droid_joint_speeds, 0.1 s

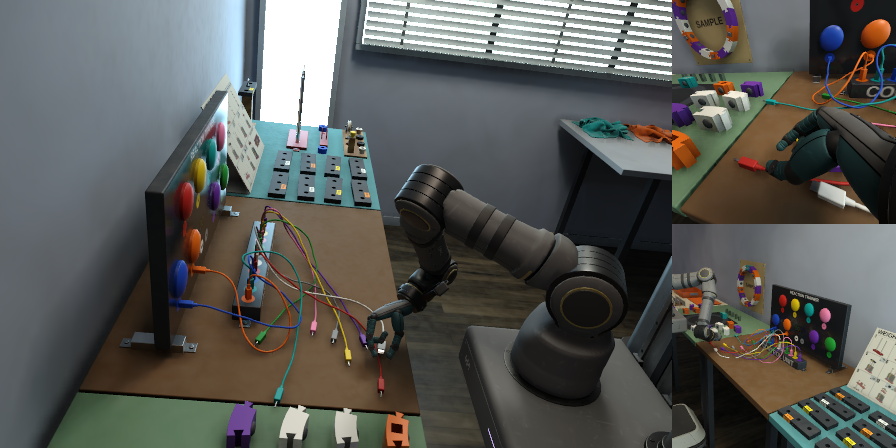R joints 23 71 -42 115 97 98 -111, 300 -150 42, 4 77 -64, 100 -5 0, 8, tips 12 25 104, 13 54 105, 6 37 62. Torso joints 589. Base. Camera 477 619 734, -6 -88 -48, -99 1 12

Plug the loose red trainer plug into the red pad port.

[-0.03, 0.05, 0.21, 0.24, 0.28, -0.16, -0.14, 0.90, 0.000, 0.000, 0.000, 0.000, 0.000, 0.000, 0.000, 0.000, 0.000, 0.000, 0.000, 0.000, 0.00]
